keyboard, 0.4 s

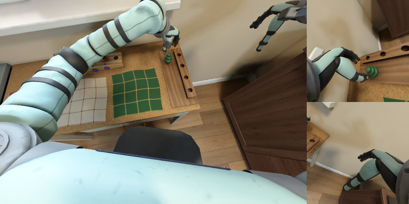R 329 276 314, 0 100 0, 12 0 99, 81, tips 13 -10 103, 18 89 104, 3 90 105. L 63 386 384, -1 100 0, -73 -1 -69, 47, tips 13 -9 105, 18 -69 105, 3 -69 105. Base. Head 7 59. Camera 1259, -3 95 31, 100 3 0

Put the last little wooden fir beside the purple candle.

L> d3 f18
